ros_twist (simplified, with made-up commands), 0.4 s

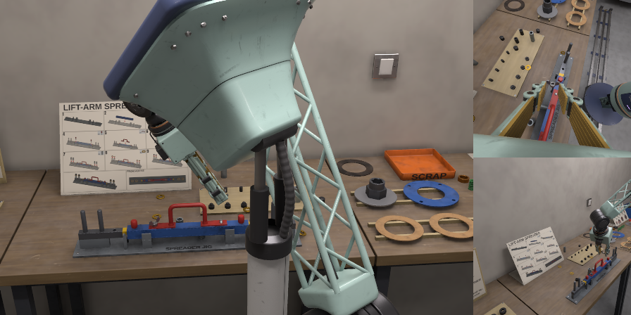R 665 -109 147, -14 -49 -86, -96 29 -1, 35. Base. Camera -490 549 869, 77 -48 -42, -53 -85 0

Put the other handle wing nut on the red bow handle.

twist: {linear: {x: -0.020, y: 0.042, z: -0.079}, angular: {x: -0.68, y: 0.26, z: -0.38}}
gripper: {position: 0.026}
cmd_vel: {linear: {x: 0.000, y: 0.000}, angular: {z: 0.000}}
